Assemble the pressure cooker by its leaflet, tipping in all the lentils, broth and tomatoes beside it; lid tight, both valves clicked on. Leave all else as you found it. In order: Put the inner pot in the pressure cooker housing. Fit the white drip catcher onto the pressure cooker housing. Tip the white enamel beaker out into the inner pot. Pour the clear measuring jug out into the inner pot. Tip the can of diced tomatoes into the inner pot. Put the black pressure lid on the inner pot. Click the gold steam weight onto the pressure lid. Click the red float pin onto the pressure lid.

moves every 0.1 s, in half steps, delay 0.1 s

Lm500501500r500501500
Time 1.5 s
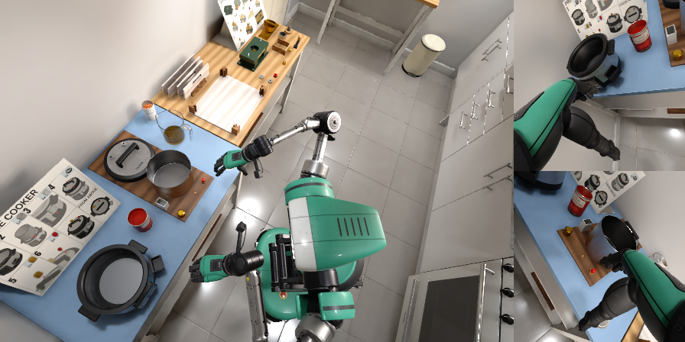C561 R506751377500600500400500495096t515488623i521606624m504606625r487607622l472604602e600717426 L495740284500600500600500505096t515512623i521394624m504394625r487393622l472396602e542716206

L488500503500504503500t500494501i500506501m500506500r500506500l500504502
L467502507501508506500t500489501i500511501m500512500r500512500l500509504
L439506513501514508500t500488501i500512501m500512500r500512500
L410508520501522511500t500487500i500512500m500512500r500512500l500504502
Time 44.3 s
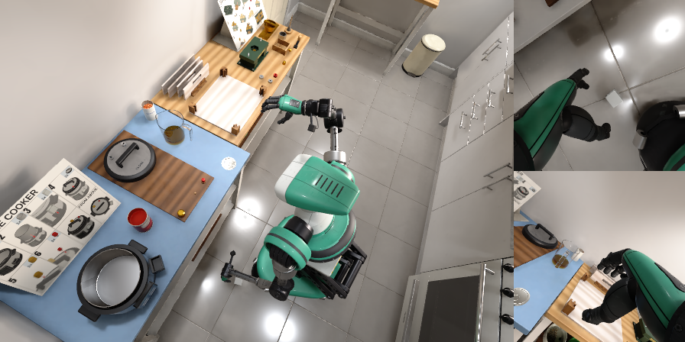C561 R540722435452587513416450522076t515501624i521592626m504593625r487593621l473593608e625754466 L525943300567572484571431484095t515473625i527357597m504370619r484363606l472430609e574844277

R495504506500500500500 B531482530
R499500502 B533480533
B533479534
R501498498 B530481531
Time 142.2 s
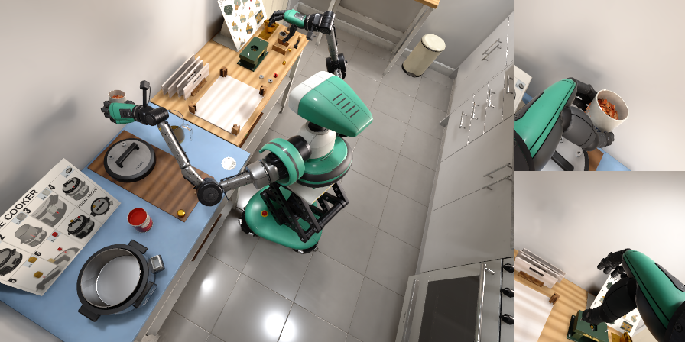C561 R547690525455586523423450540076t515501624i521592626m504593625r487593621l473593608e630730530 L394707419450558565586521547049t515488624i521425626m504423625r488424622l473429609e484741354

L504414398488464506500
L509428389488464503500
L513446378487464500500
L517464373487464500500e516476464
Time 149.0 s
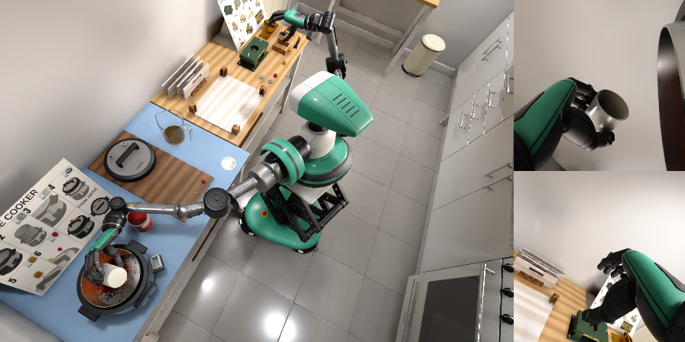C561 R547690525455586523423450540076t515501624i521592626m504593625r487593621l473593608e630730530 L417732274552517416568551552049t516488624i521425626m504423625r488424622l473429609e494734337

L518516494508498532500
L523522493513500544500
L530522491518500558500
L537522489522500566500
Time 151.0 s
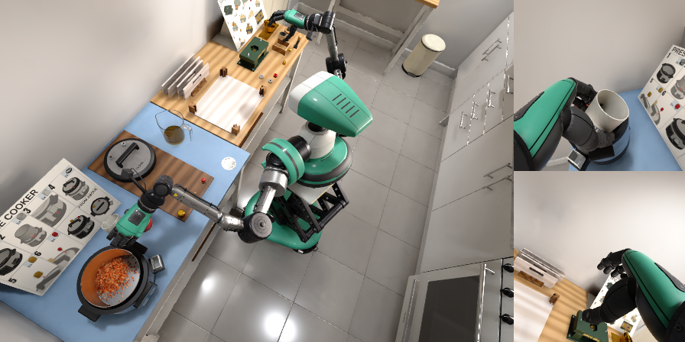C561 R547690525455586523423450540076t515501624i521592626m504593625r487593621l473593608e630730530 L416725315448585503540522589049t516488624i521425626m504423625r488424622l473429609e526727314

L452502618529558505500
L452502618530558504500
L452502618530558504500
L449504618529558505500
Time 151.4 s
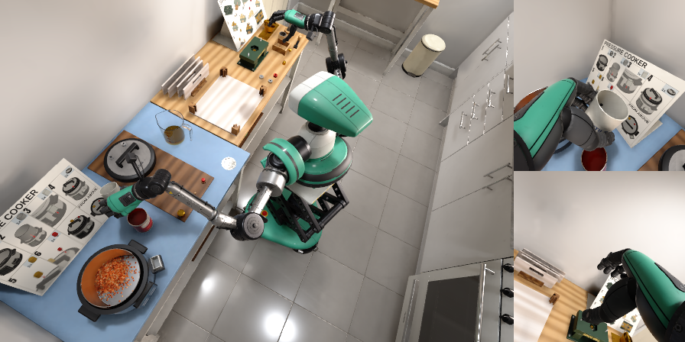C561 R547690525455586523423450540076t515501624i521592626m504593625r487593621l473593608e630730530 L406725345457577547577504563049t516488624i521425626m504423625r488424622l473429609e518731317

L448506620529558505500
L448504620529558505500
L447504621529558505500
L447508624530556504500
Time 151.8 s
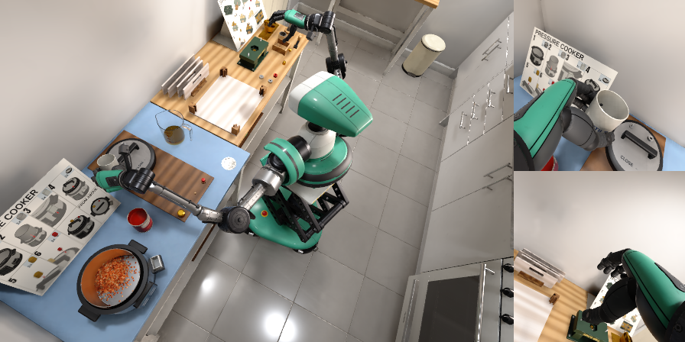C561 R547690525455586523423450540076t515501624i521592626m504593625r487593621l473593608e630730530 L396725372482563576597497525049t516488624i521425626m504423625r488424622l473429609e503733327

L449512631530556504500
L454522637527554504500
L463536642522544505500
L476550645517534504500
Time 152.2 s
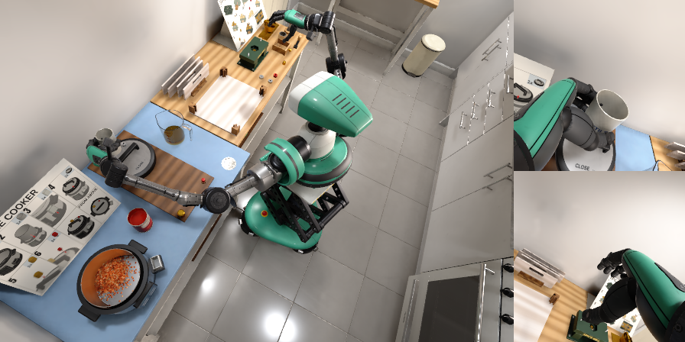C561 R547690525455586523423450540076t515501624i521592626m504593625r487593621l473593608e630730530 L388729402514546588599498486049t516488624i521425626m504423625r488424622l473429609e486732349

L493564640513522503500
L505576632507512501500e489526532
L514582624
L519586623
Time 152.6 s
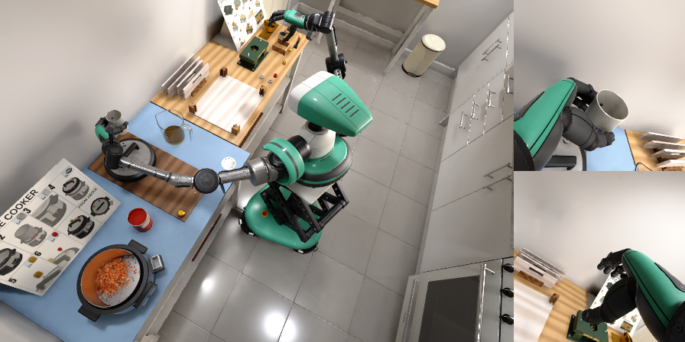C561 R547690525455586523423450540076t515501624i521592626m504593625r487593621l473593608e630730530 L389744431524540588596501474049t516488624i521425626m504423625r488424622l473429609e482737360

L524592624
L523590626
L522590623
L522588620
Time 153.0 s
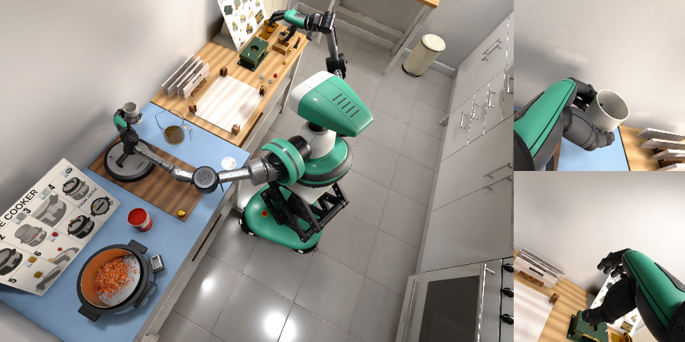C561 R547690525455586523423450540076t515501624i521592626m504593625r487593621l473593608e630730530 L394761455524540588597500474049t516488624i521425626m504423625r488424622l473429609e481745368

L519584610
L516578595
L511568557
L505554522
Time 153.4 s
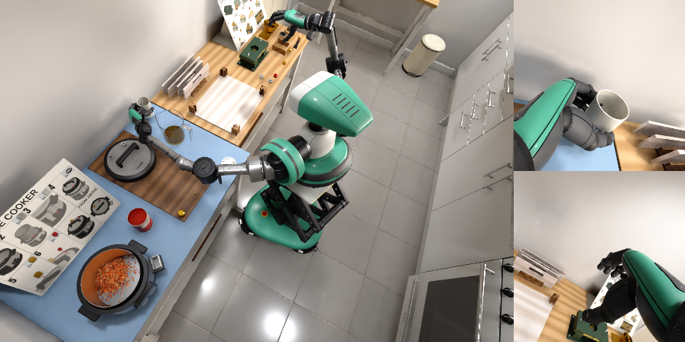C561 R547690525455586523423450540076t515501624i521592626m504593625r487593621l473593608e630730530 L398779477524540588596500474049t516488624i521425626m504423625r488424622l473429609e481754382

L500536503t502475496m501508498r500504499l500501500
L502524501
L501514498
hold
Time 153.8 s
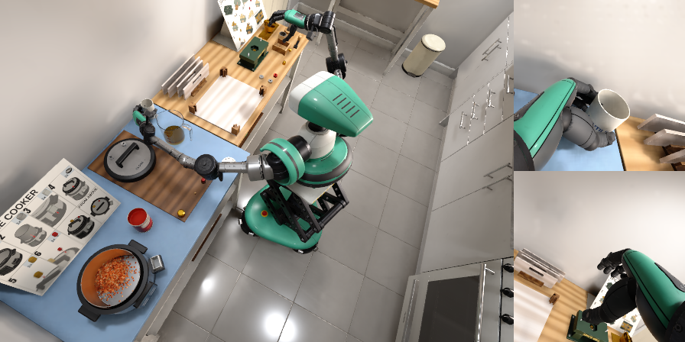C561 R547690525455586523423450540076t515501624i521592626m504593625r487593621l473593608e630730530 L398785478523540589597501474049t517488625i522425626m505423625r488424622l472429609e481756385

hold
hold
L500506500t499481497i499511498m499505499r500502500
L500502500t499493500i500504500m500502500r500501500
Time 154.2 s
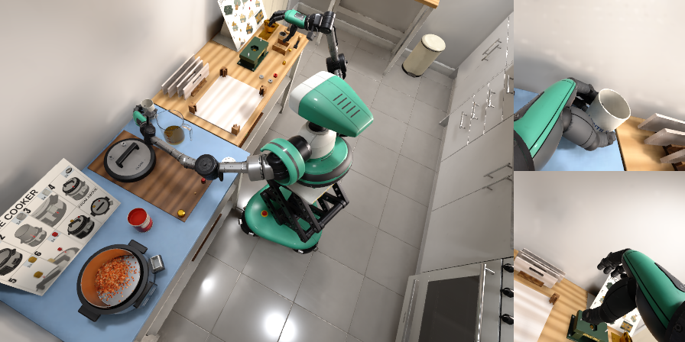C561 R547690525455586523423450540076t515501624i521592626m504593625r487593621l473593608e630730530 L398785478523540589597501475049t518488625i522425626m505423625r488424622l472429609e481756384

Lt500501500i500499500m500499500r500499500l500499500
L500502500t500501500i500499500m500499500r500499500l500498500
Lt500501500i500498500m500498500r500498500l500497500
L501498496t500502500i500497500m500497500r500497500l500497500
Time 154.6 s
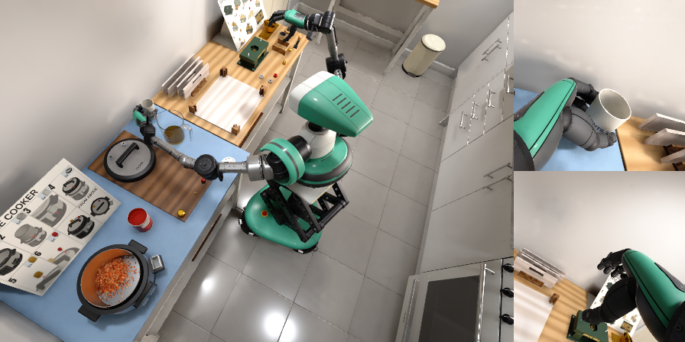C561 R547690525455586523423450540076t515501624i521592626m504593625r487593621l473593608e630730530 L398785478523540588597500474053t518491625i522423626m505422625r488423622l472428609e481756384

L495490481t499504500i500493500m500494500r500492500l500493500
L492478463t498509500i499487500m500489500r500487500l500483500
L495454455t498512500i499484500m500485500r500484500l500481498
L506432461t498514499i499483499m500483500r500483500l500483495
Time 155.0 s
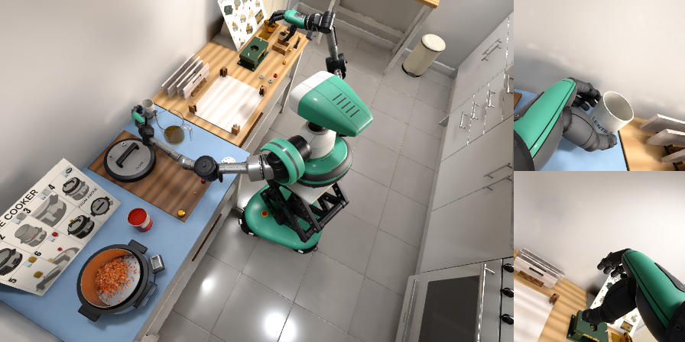C561 R547690525455586523423450540076t515501624i521592626m504593625r487593621l473593608e630730530 L397782473523541588597500475069t517497625i522413626m505413626r488412622l472413610e481754378

L526406490t499513498i499487499m500483500r500484500l500487494
L543390519i500491499
L552382534i500495498l499492496e497438465
L553382537e500442477
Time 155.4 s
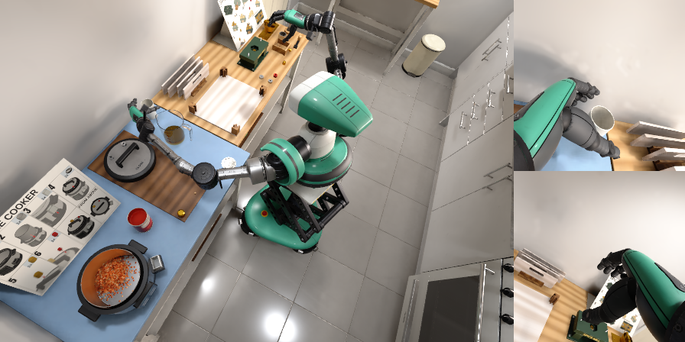C561 R547690525455586523423450540076t515501624i521592626m504593625r487593621l473593608e630730530 L403762472523541588597500475096t515512623i521396625m505394626r487394622l472399604e480743368

L551382536e500450490
L551380536e501454498
L554382535e499454504
L554382535
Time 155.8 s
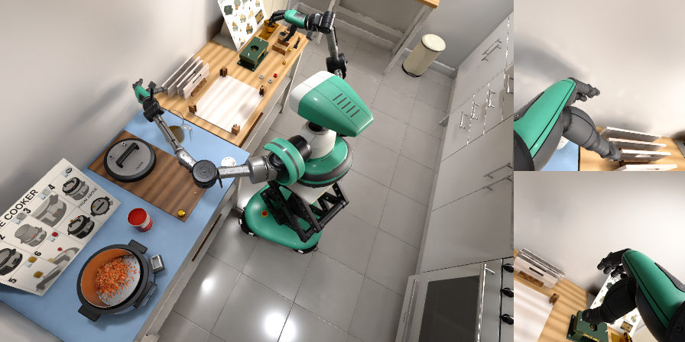C561 R547690525455586523423450540076t515501624i521592626m504593625r487593621l473593608e630730530 L416733481523541588597501475096t515513623i521398625m505394626r488394622l472396603e480732367

L553384537
L553378537
L552380534
L553382532e503452538
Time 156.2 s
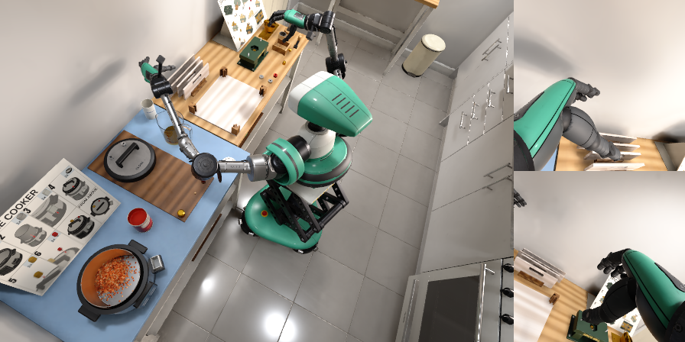C561 R547690525455586523423450540076t515501624i521592626m504593625r487593621l473593608e630730530 L427707489523541588597500475096t515513623i521398626m505394626r488394622l472396602e480724373

L558384526503502500500e508450532
L560396512506504499500e508458519
L535462472506506499500e504496473
L506530438507508498500
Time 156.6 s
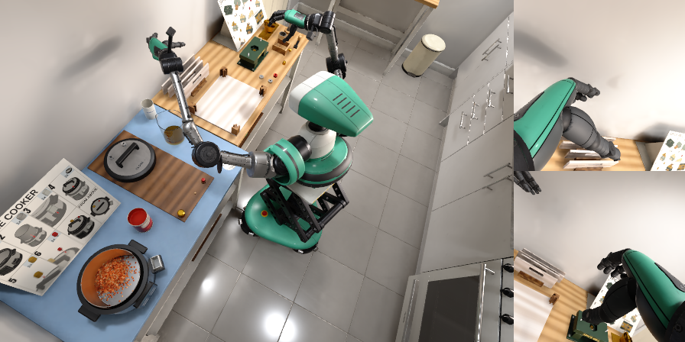C561 R547691525455586523423450540076t515501624i521592626m504593625r487593621l473593608e630730530 L438688491525539589596501473096t515513623i521398626m505394626r488394622l472396602e482717374

L472578426505506497500
L450600434
L441610445
L440610450500502500500
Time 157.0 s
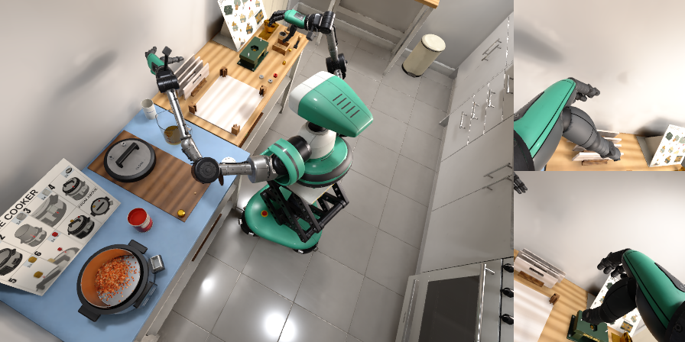C561 R547690525455586523423450540076t515501624i521592626m504593625r487593621l473593608e630730530 L430708476528536589595500470096t515513623i521398626m505393626r488394622l472396602e482727361

L439608449
L437606447
L437606447
L439604449e502520491
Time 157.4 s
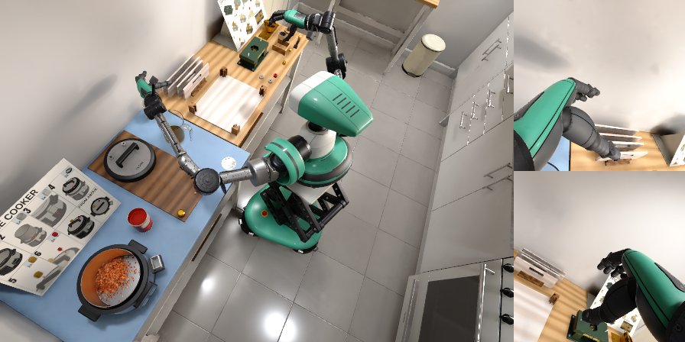C561 R547690525455586523423450540076t515501624i521592626m504593625r487593621l473593608e630730530 L416731465529536589595500469096t515513623i521398626m505393626r488394622l472396602e484735356

L445596454
L451582459
L464566468499500502500
L476544478
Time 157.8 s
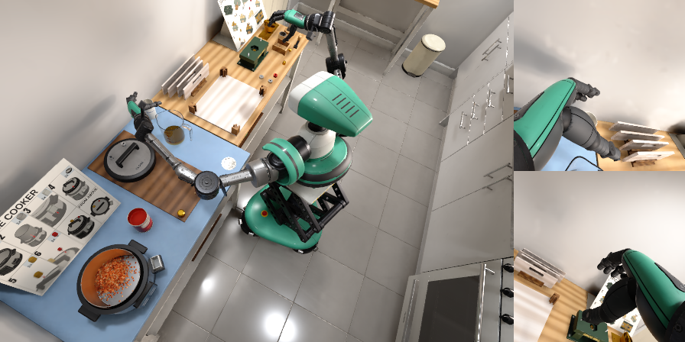C561 R547690525455586523423450540076t515501624i521592626m504593625r487593621l473593608e630730530 L405750456529536589595500469096t515513623i521398626m505393626r488394622l472396602e483739356

L490520490
L497506498
hold
hold
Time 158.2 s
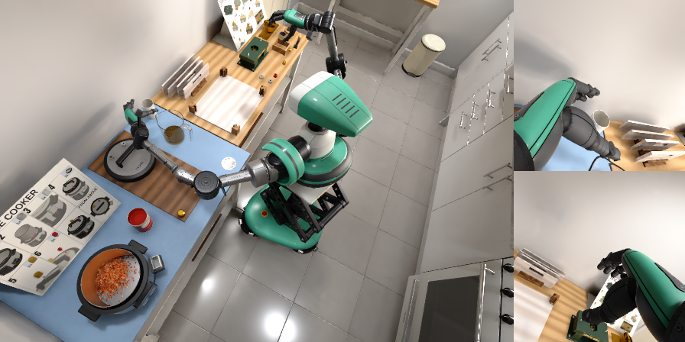C561 R547690525455586523423450540076t515501624i521592626m504593625r487593621l473593608e630730530 L404752455529536589595500469096t515513623i521398626m505394626r488394622l472396602e483740357

hold
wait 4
L504498498501500498500
L508498496502502497500
L511498496504502498500e503510492
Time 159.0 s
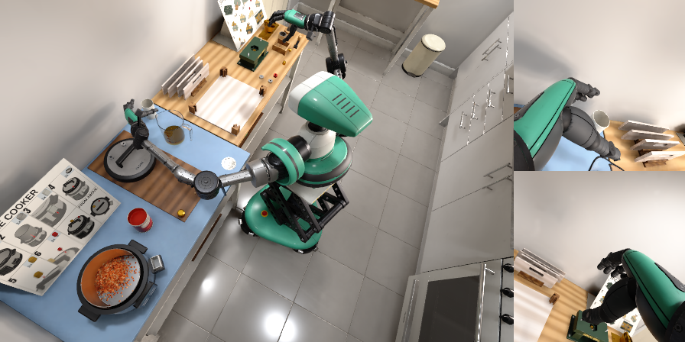C561 R547690525455586523423450540076t515501624i521592626m504593625r487593621l473593608e630730530 L405752455529535589595500469096t515513623i521398626m505393626r488394622l472396602e483740356

L513498493505504497500e505516491
L514498488504504495500e507516488
L515492484505504497500e507514485
L518488481505504497500e511514480
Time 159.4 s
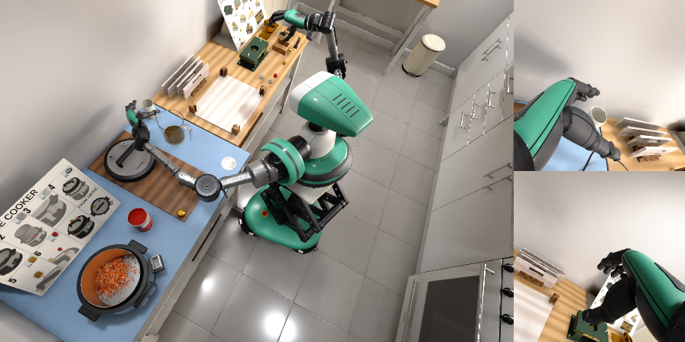C561 R547690525455586523423450540076t515501624i521592626m504593625r487593621l473593608e630730530 L407752453532532589594498467096t515513623i521398626m505394626r488394622l472396602e485744353

L517486475505502497500e512514479
L516482474504502498500e512512479
L515478471503504500500e513512480
L517476472e511506480
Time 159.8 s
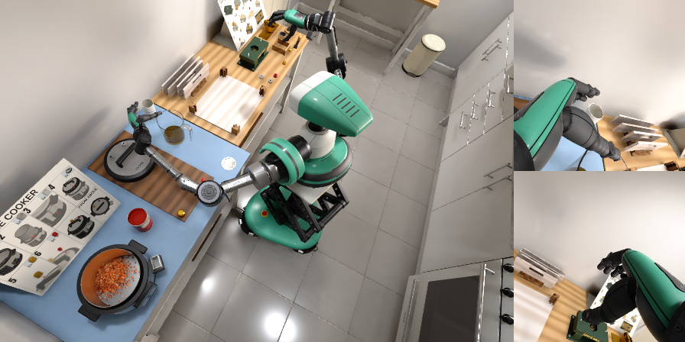C561 R547690525455586523423450540076t515501624i521592626m504593625r487593621l473593608e630730530 L411748448534528590594498465096t515513623i521398626m505394626r488394622l472396602e487746349

L516474474502502501500e512502479
L514474476502502501500e512504482
L513476477500502503500e510502485
L511478480500502503500e508498486
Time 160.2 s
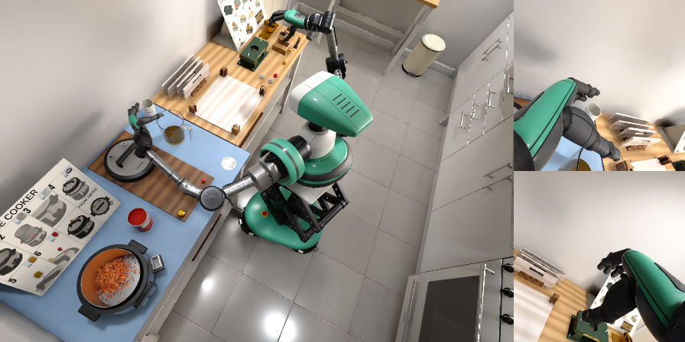C561 R547690525455586523423450540076t515501624i521592626m504593625r487593621l473593608e630730530 L414743442535528589593499464096t515513623i521398626m505394626r488394622l472396602e490746344

L511482486500502503500e506498489
L507486491499502502500e505500494
L505492494e501500498
hold
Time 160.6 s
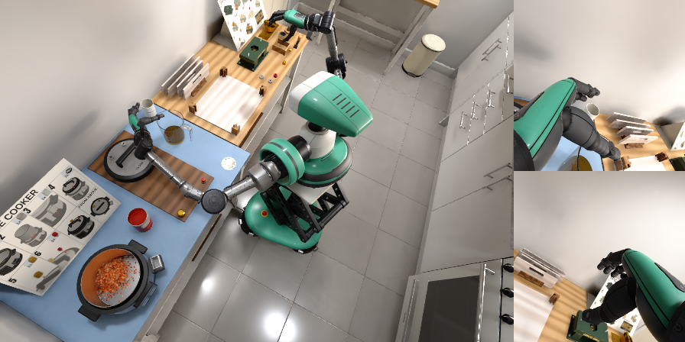C561 R547690525455586523423450540076t515501624i521592626m504593625r487593621l473593608e630730530 L415740439535529589593500463096t515513623i521398626m505394626r488394622l472396602e491746343

hold
hold
hold
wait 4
L510498487e510496485
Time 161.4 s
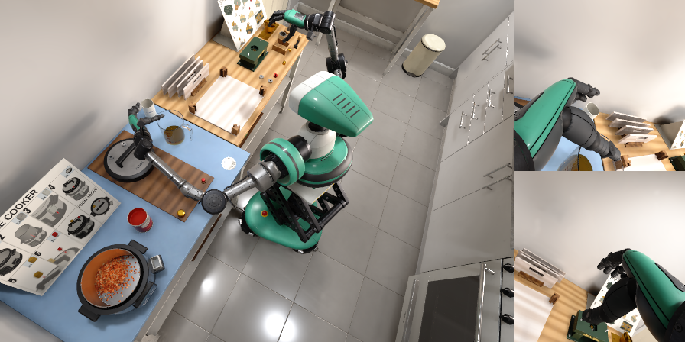C561 R547690525455586523423450540076t515501624i521592626m504593625r487593621l473593608e630730530 L416740439536529589593500463096t515513623i521398626m505394626r488394622l472396602e491746343

L522502476502502501500e517504475
L528516468503504500500e523542480
L528536461504504498500e528570487
L524568463504504498500
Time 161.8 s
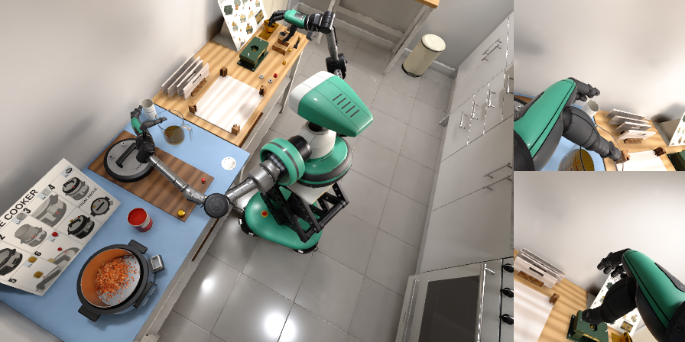C561 R547690525455586523423450540076t515501624i521592626m504593625r487593621l473593608e630730530 L421743432537527589592501462096t515513623i521398626m505394626r488394622l472396602e496754338

L518590474504506498500
L511594483
L507580488501504498500
L507560491501504498500
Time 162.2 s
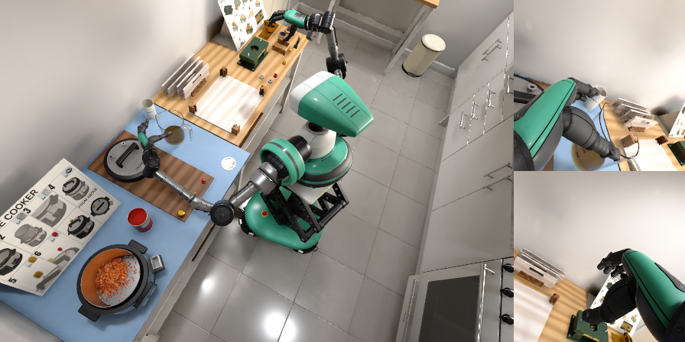C561 R547690525455586523423450540076t515501624i521592626m504593625r487593621l473593608e630730530 L423761428539525588591500459096t515513623i521398626m505393626r488394622l472396602e501767339

L507540495
L502520497500502500500
hold
L500500500
